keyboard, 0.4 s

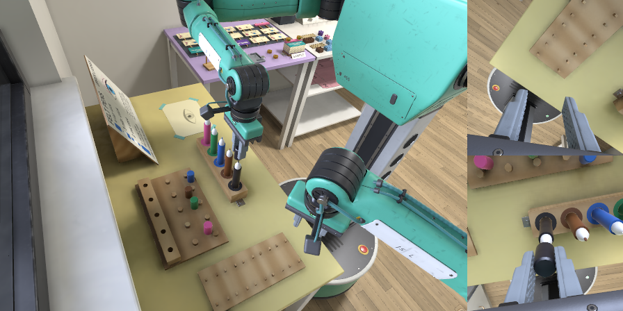R 57 541 532, 0 100 0, -46 0 89, 22. L 202 532 308, 10 98 15, -84 0 54, 40. Base. Camera 733, 6 72 69, 100 -8 0

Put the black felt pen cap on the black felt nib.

R> d2 f25 w3 x22
